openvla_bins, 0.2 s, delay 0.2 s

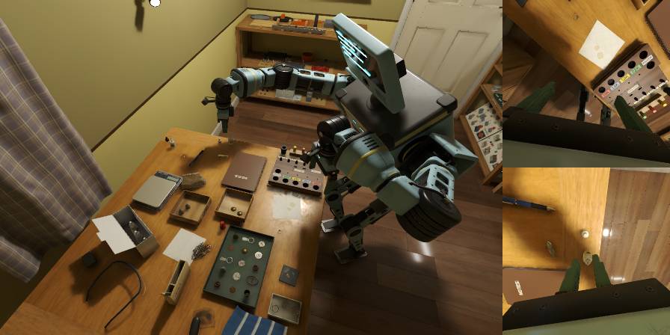R -124 -187 1216, 0 69 73, 2 -73 69, 24. L 235 35 877, 0 69 72, -25 -70 67, 110. Base. Camera 843, 0 -69 -72

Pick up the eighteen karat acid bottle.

128 128 128 128 128 128 55 128 128 128 128 128 128 255 128 128 128
